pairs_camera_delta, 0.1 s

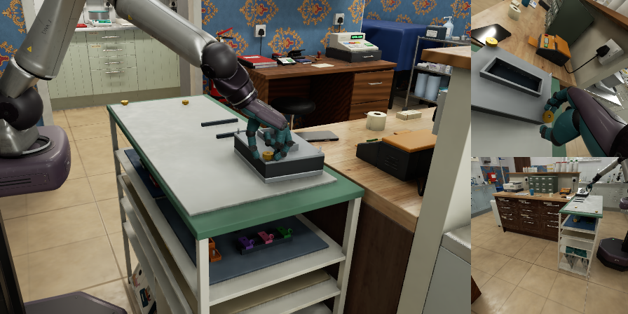R 71 -8 915, -4 92 39, 100 0 8, 31, tips 15 24 124, 24 70 126, 6 70 125, -10 40 66, -22 40 59. Base. Camera 1294, 2 -92 -40

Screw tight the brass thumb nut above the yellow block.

position x=+2 y=-3 z=-2 rotation rx=+1.0 ry=-28.5 rz=-13.5 grip=+1 thumb thumb_x=+0 thumb_y=+0 thumb_z=+0 index index_x=+0 index_y=+1 index_z=+0 middle middle_x=-1 middle_y=+0 middle_z=+0 ring ring_x=+0 ring_y=+0 ring_z=+0 little little_x=+0 little_y=+0 little_z=+1 | base forward=+0 left=+0 turn_left=+0.0
